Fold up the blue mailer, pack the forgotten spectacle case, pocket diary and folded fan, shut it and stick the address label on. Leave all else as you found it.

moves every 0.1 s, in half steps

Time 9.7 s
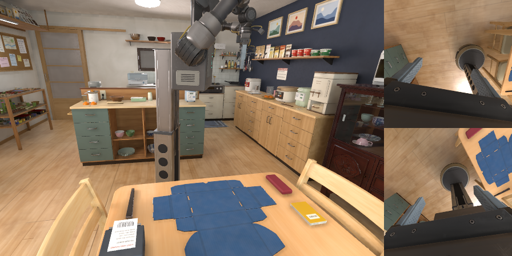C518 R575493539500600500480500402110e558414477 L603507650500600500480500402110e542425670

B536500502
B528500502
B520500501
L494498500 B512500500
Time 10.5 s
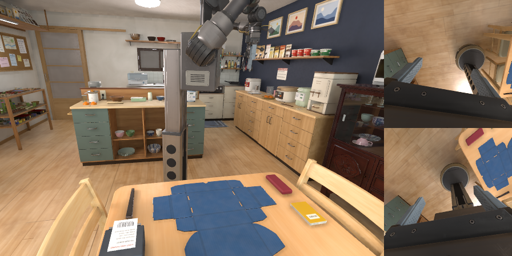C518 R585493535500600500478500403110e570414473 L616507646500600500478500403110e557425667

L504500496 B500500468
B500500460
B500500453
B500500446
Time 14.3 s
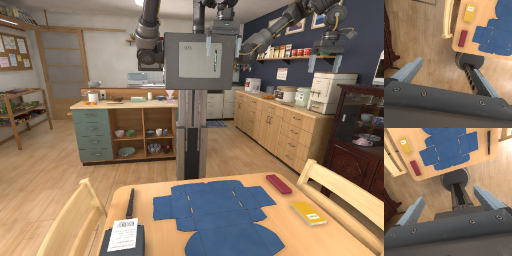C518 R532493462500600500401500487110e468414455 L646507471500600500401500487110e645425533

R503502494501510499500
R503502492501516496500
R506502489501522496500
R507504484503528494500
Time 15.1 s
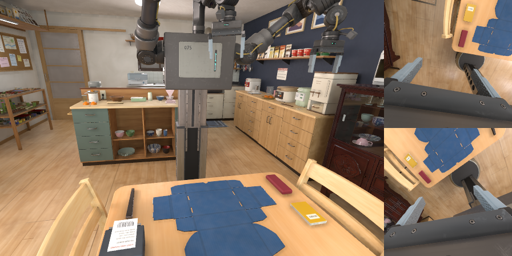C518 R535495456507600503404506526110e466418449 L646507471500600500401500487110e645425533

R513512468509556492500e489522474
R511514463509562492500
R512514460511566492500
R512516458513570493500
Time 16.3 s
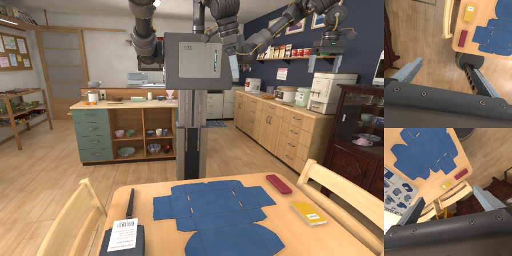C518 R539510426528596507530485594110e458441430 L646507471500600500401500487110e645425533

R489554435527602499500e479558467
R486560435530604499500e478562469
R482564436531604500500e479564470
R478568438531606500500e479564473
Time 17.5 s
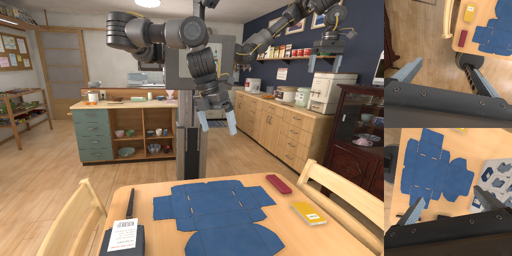C518 R521554395529596500554483417110e445478417 L646507471500600500401500487110e645425533

R442592473524598507500e475562497
R439590478523594509500e477560497
R439586481521594510500e477558503
R438588488518590510500e482558501
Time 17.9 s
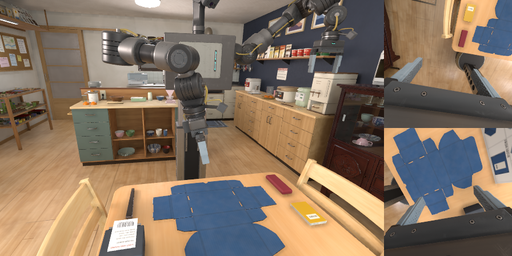C518 R509572390522597498494500400110e440490417 L646507471500600500401500487110e645425533

R441582491516586510500e482552504
R439578495516580510500e483548506
R441578500513576510500e480550508
R441572503511572511500e483546508
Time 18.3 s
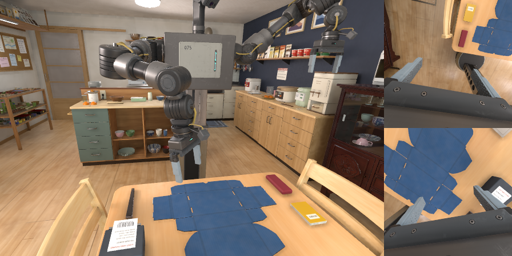C518 R497587390514599498444506418110e437500418 L646507471500600500401500487110e645425533

R443566505510568510500e483542508
R445562507508564509500e483538508
R450556507506556509500
R456550510504550510500
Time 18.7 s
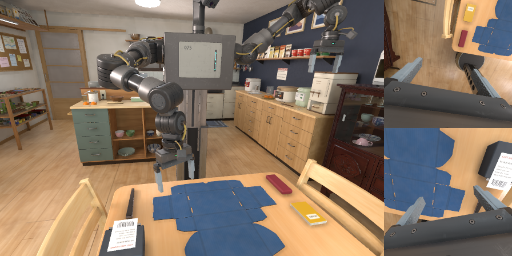C518 R487599391507600499415506448110e433508420 L646507471500600500401500487110e645425533

R459544510503546508500
R463538511503540508500
R466532508503534506500e493518504
R473526507503528506500e497510503
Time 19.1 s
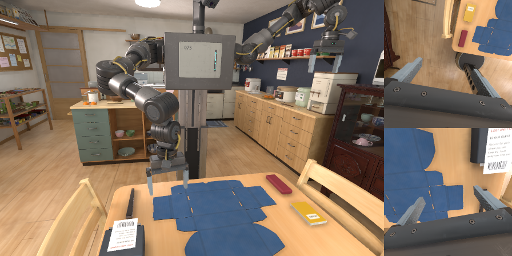C518 R480606393502600500404502472110e431513421 L646507471500600500401500487110e645425533

R477520506501522504500
R484516507500516503500
R490510504500510503500
hold
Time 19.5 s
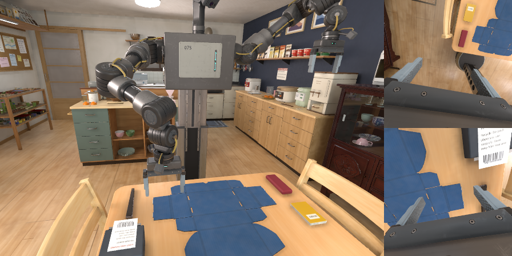C518 R477609393500600500402500482110e430515422 L646507471500600500401500487110e645425533

hold
hold
L501502501
L504506501499498501500
L511512503496494501500
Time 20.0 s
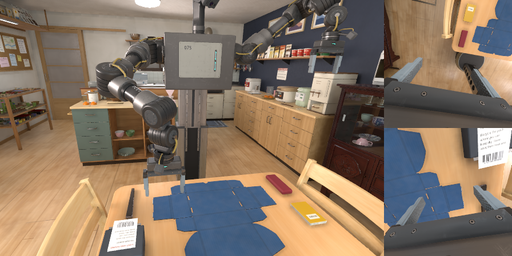C518 R477609394500600500402500482110e431515422 L646507471500600500401499486110e646426533

L520522506494490503500
L528536509491486506500
L534548509490484507500
L535562507489482508500
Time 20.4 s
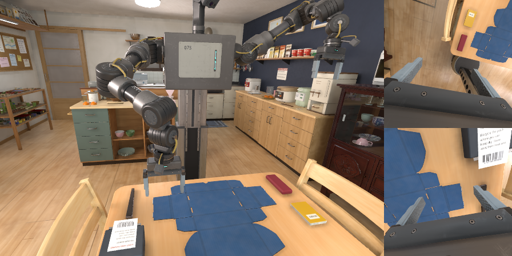C518 R477609394500600500402500482110e431515422 L651515473496600494403495477110e651433538

L534576506489480508500
L527590502487480510500
L520602494489480511500
L509616486490480513500e544614510
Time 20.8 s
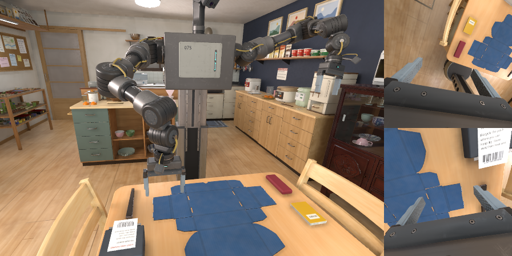C518 R477609394500600500402500482110e431515422 L656533472490598485407485465110e659450543

L493626476490482513500e540624495
L473634462493486513500e538636482
L455636449494490511500e530636459
L438636437497492511500e522634439
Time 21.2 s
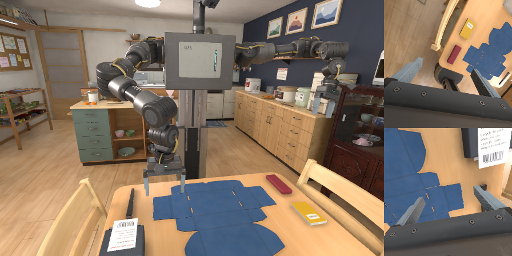C518 R478609394500600500402500482110e431515422 L651558465483596479413476458110e667476540

L425630430500494514500e512628424
L416624429506496514500e500618407
L406616427508500514500e488610391
L400608427513504510500e477598380
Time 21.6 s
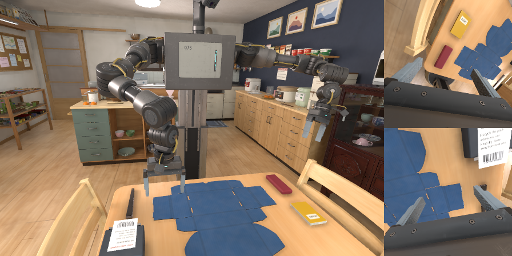C518 R478609394500600500402500482110e431515422 L634582451474595483416469456110e667499523

L394602433514506509500e465590377
L393588432514510503500e454574368
L394576436513512499500e445558371
L397566436510516493500e437544371
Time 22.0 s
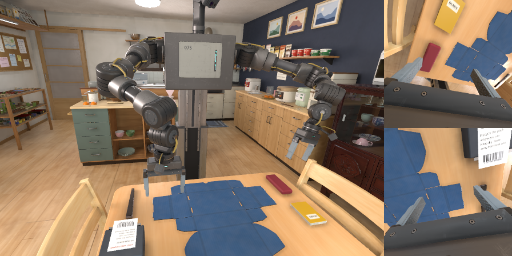C518 R477609393500600500402500482110e431515422 L614599438471596494414472459110e659514498

L406556442509516489500e433532378
L414544444507516484500e428520385
L425532447504516482500e427510395
L435522449502516482500e428500405
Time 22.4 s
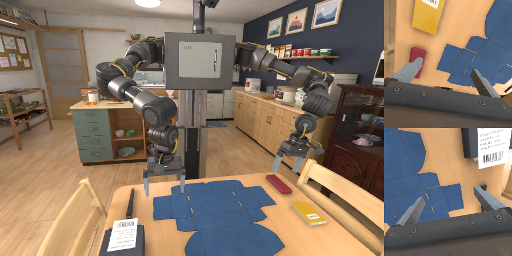C518 R477609393500600500402500482110e431515422 L598607427481598501407482468110e645519475

L447516452500516480500e431494416
L455510455499516482500e434490425
L463506460497514483500e441488437
L470502464496510484500e448490450
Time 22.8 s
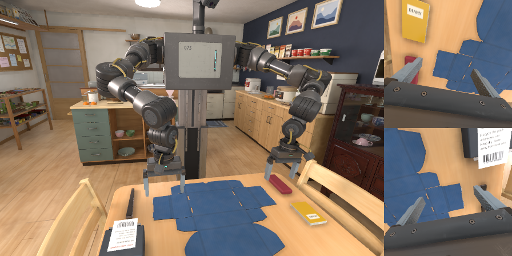C518 R477609393500600500402500482110e431515422 L589610419493600502403493477110e632517461

L478500472497508486500e455490460
L485498479497506489500e465492470
L490498484499504493500e476490479
L494498491499502496500
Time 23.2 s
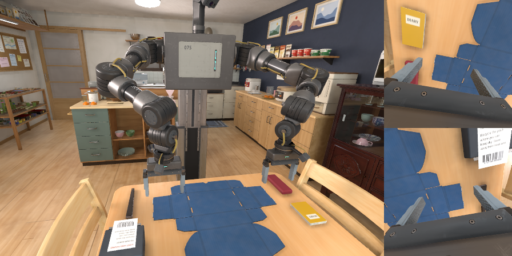C518 R477609393500600500402500482110e431515422 L587609414500600500402500481110e625515454

hold
hold
hold
R499540501496500499460 L501540499497502500460
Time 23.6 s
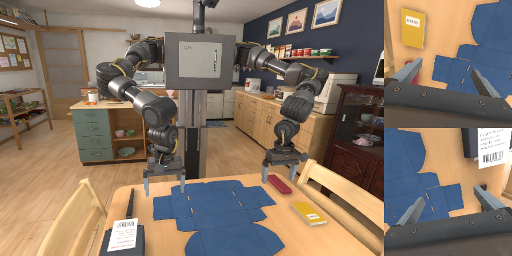C518 R477609393500600500402500482110e431515422 L586609414500600500402500481110e624515454

R499582501493500499460 L501582499493502499460
R497612503492500497460 L501612501492502497460
R499610499492500497460 L501610499490500499460
R496610501490500499460 L501610499490500499465
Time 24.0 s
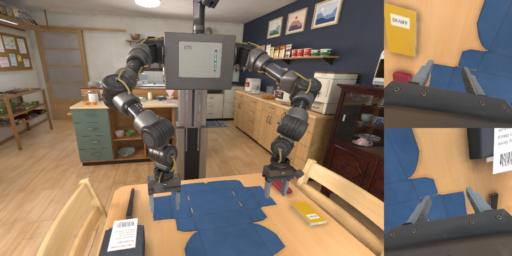C518 R477630394501600495402500481072e433526426 L587629414501600495402500482057e621526456

R497602503490500499465e525558526 L503604500490500499500e469556514
R500576503 L501576501
R501542499 L500544500
R501522499 L497522500
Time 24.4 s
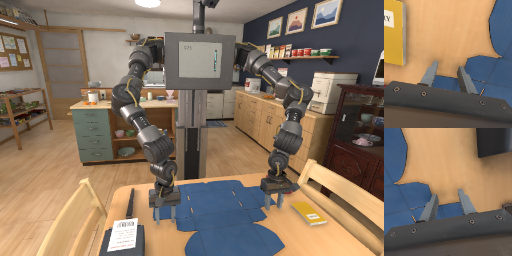C518 R477643394502600492402500482044e438535430 L587643414501600492402500482044e615534458

R500516500 L497516500
R501516501 L499514499
R501514501 L499514499
R503514500 L499514501
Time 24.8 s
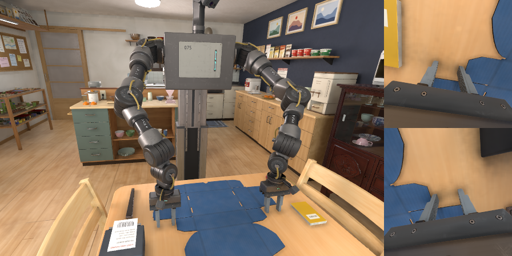C518 R477646394502600492402500482044e440537431 L586646414501600491402500482044e613536458

R500512500 L499514501
R500510500 L499512501
hold
hold
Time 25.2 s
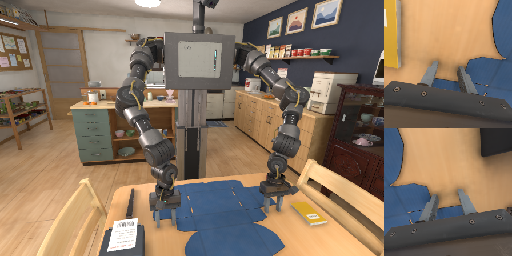C518 R477646394502600491402500482044e441537431 L586646414502600491402500482044e613537458

R506508503 L493508501
R513506504 L486504500
R517506506 L480504500
R517504506 L482504498
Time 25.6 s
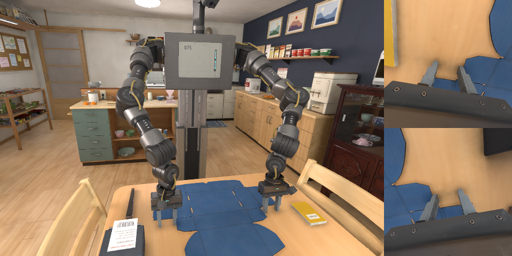C518 R479646394502600491402500482043e441537431 L584646414502600491402500482043e612537458

L489502500
R507502501 L494500500
R507496501 L494494500
R507486501 L494484497
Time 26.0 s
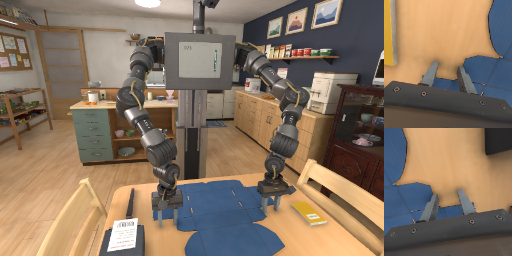C518 R479645395501600491402499482043e442537431 L584645414502600492402501482043e612537457

R510472501 L492472497
R514462503 L486462497
R523456506 L479456496
R530454507e496472484 L470452493
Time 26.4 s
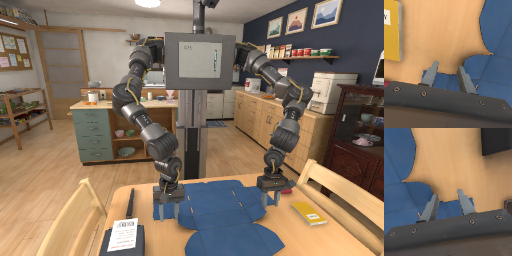C518 R481638395501600491402499482042e439534429 L582638414503600492402501482042e614534457

R541456507 L460456491e496476482
R549464507 L453464490
R551474509 L451476490
R549484507 L451484490
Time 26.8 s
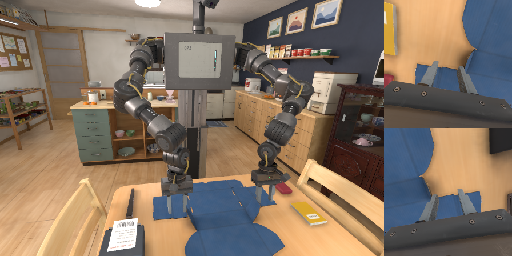C518 R489631397502600491402500482044e441530427 L574631412502600491402500482044e613530453

R533492504 L465490493
L484494496
R483506497 L517506503
R455518494 L547518510
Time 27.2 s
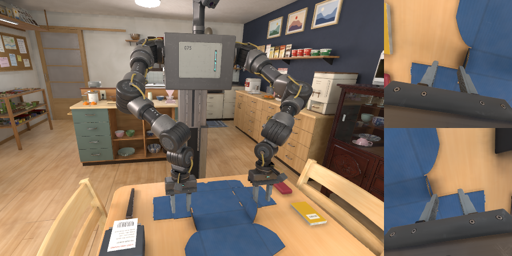C518 R490632396502600491402500481044e444530427 L573631412502600491402500482044e610530452

R425538487 L573538515
R418550485 L581550516
R451554490499500499500 L551554509497500500500e513520521
R493542499496500499500 L508542500494500500500
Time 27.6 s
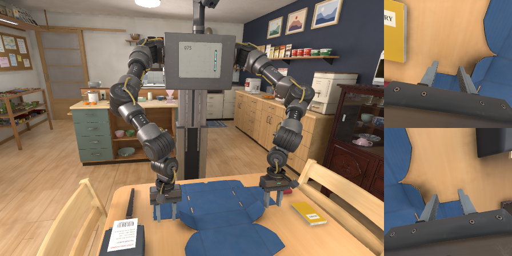C518 R478641394502600491402501482044e436534429 L585640414501600491402500482044e617533458

R528508506492500497500 L470508496493502499500
R538472507490500499500e497488492 L460472494492500497500
R554450512489500497500e500476486 L446448488489500497500
R565448514490500499500 L435448488489500497500
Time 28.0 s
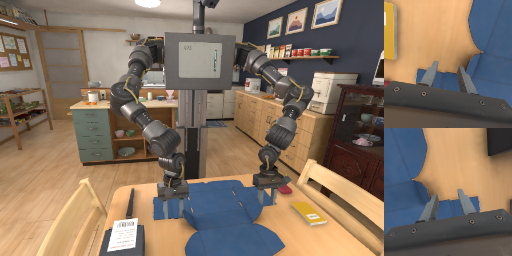C518 R486636396503599485402501482044e437533429 L577635412503599484402500482044e615533457

R578462516490500499500 L422462487490500499500
R579480515490500499500 L421480485490500499500
R578502513490500499500 L424502485490500499500e446512480
R572518513490500499500 L428520487490500499500
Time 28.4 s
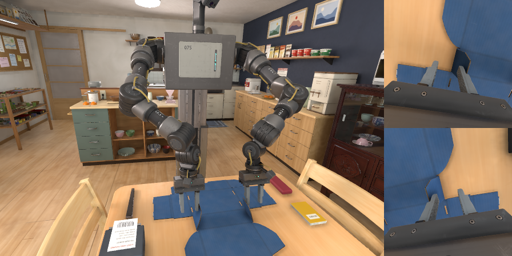C518 R501633399504598478402500482044e445533429 L562633410504597478402500482044e607533453

R559534512490500499500 L442534490493500499500
R545542509 L453542493493500499500
R528544506496500499500 L470542496
R517538503 L480538497
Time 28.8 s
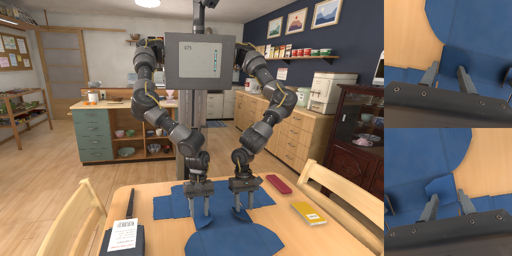C518 R509641400505597474402500482044e455539433 L554640408505597474402501482044e597539453

R508526503 L492526497
R501510501e510500501 L497510500
R492474500506500500500 L508474503506500503500
R480444497511500503500 L521444504511500503500e533462485
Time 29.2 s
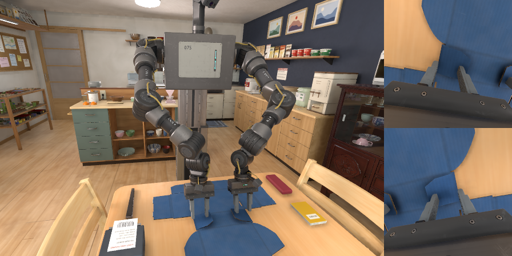C518 R509640400505597476402501482044e457539433 L554640408504597476402500482044e596540453

R466428491514500503500 L535430504513500501500
R455434491513500501500 L545434509513500501500
R445442490511500503500 L552440510511500503500
R441446491511500503472 L558446513511500503472
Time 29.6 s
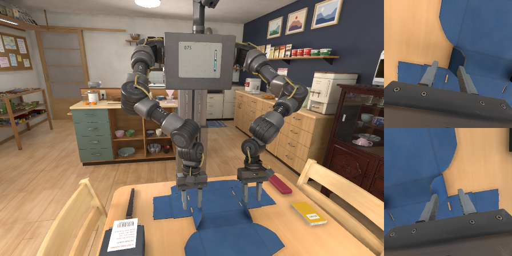C518 R500628399503599484402500482044e448532428 L563627410503599484402500482044e606532451

R422464501510500501500e429470486 L572464530510500501500
R398486516510500501500e405482495 L590486551510500501500
R384504531508500503500e394492507 L597504570510500501500
R385512540508500503500e398500516 L592514578510500501500
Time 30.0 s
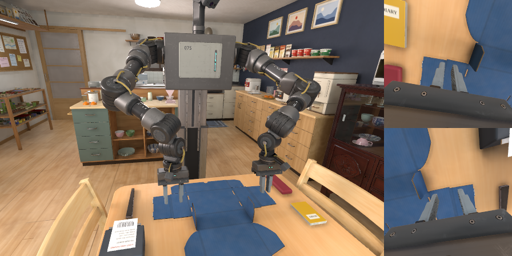C518 R482625402502599490402500482044e431528427 L579625420502599490402500482016e621528457

R389522548508500503500e401502525 L586520584508500500500
R392528550510500501500e407506531 L583528587507500501500
R397536552510500501500e415510534 L577536587508500503500
R404546550510500501500e429516536 L572546581508500503500
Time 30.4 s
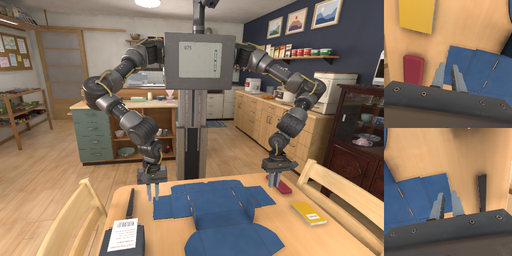C518 R461631412501600496402500482016e413529432 L595631436501600495402500482016e635528469

R432572539507500501500e466530531 L551572560510500501500
R462592524507500501500 L527592535507500501500
R487576510 L507576513
R499540501503500500500 L501540501
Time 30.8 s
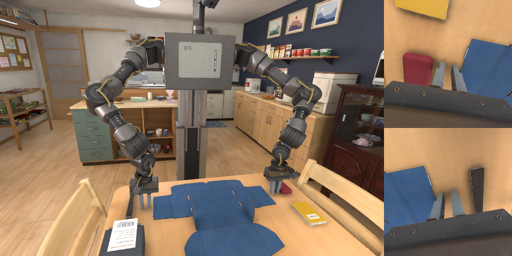C518 R454645416500600500402500482016e411536437 L600645442500600500402500482016e635535475

R504514499 L497514497500500500500
R506510503 L496508501
L496508501e492500491
Le494500494
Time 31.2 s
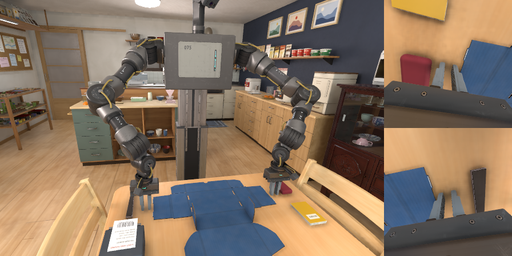C518 R454646416500600499402500482016e412537437 L600646442500600499402500482015e634535474

hold
hold
R511506506 L489504500
R520502509 L480502500
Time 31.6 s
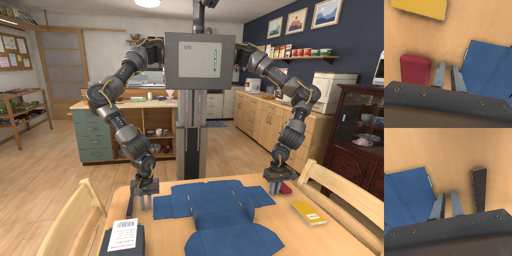C518 R455646416500600500402500482014e412537437 L599646442500600500402500482015e634535474

R524502510 L475502500
R520502506 L480500500
hold
R507500501 L493498499
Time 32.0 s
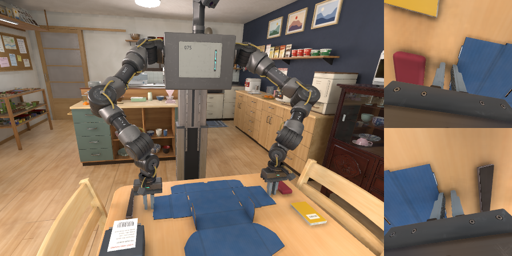C518 R457646417500600500402499482014e414537437 L597646442501600500402500482015e632536473

R507492501 L494492497
R507484501 L494482497
R510470501 L492470497
R513462501 L486462497
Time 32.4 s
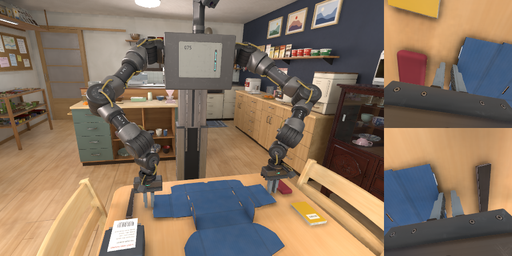C518 R458642417499600500402499482014e413536437 L596642442501600500402501482014e634535473

R523454503 L476454496
R531452503 L469452494
R542456506 L459456493
R549464507e521486482 L453464490
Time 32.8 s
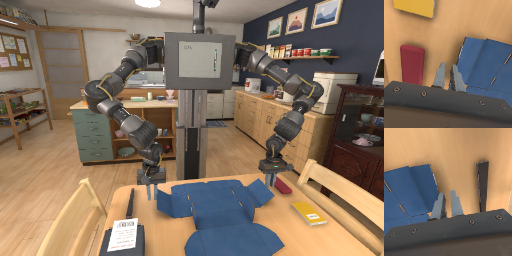C518 R462634418499600500402499482013e413532435 L592633442501600500402501482013e634531471

R555472510e530490482 L446472488e479492470
R554482509 L446482488
R542494506 L459494490
hold
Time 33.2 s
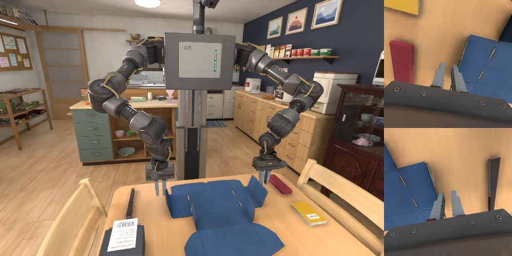C518 R470630419500600500402500482015e418531432 L584630440500600500402500482015e631530466

R487506496 L513508501
R459518493 L542518509
R429536488 L571534514
R419542493 L579542523
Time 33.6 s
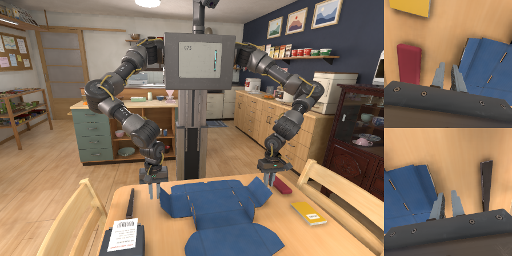C518 R461635418500600500402500482016e414532434 L593635442500600500402500482016e634531470

R425530529 L558530553
R444508572500500500528e435500534 L525510588500500500528e544498553
R467496606e439502535 L492494609
R485494610e456508532 L475494609
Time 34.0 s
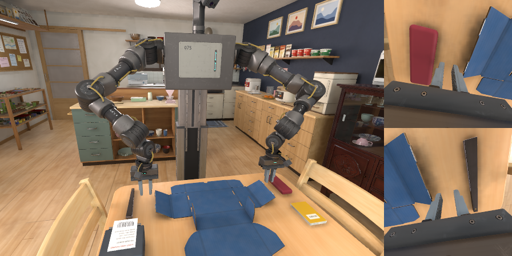C518 R452637431500600500402500482034e402533440 L597637458500600500402500482025e642531480

R518504598e491524523 L449502585
R552514575e531536506 L425514552
R579536548e564548496 L411536518
R579550526e575550496 L418550497
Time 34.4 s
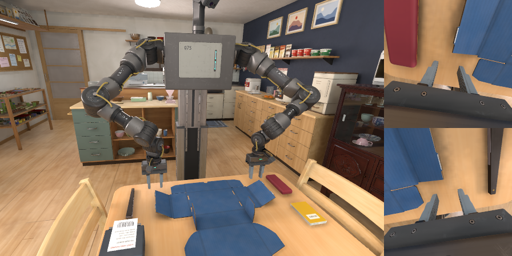C518 R462641445500600500402500482044e405539442 L583641467500600500402500482044e638537481

R555544513 L443544491
R525524506 L473526496
R506512503 L494512500
R503510500 L497510500
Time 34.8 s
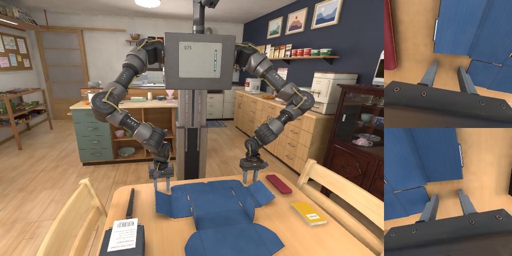C518 R467646446500600500402500482044e413544443 L578646466500600500402500482044e631543478

hold
hold
hold
R511504500 L489504497
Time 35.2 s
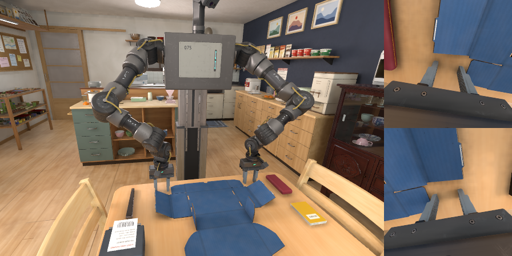C518 R467646446500600500402500482044e413544443 L578646466500600500402500482044e630543478

R518504502 L479502496
R524504502 L475502494
R518504502 L482502496
hold
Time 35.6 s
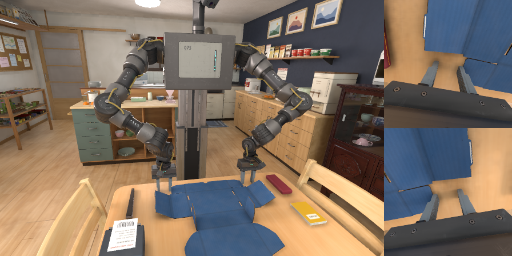C518 R470646446500600500402500482042e415545442 L574646466500600500402500483042e628544477

R508502500 L494500497
R508494500 L494494497
R508486500 L494484497
R510472501 L492472497
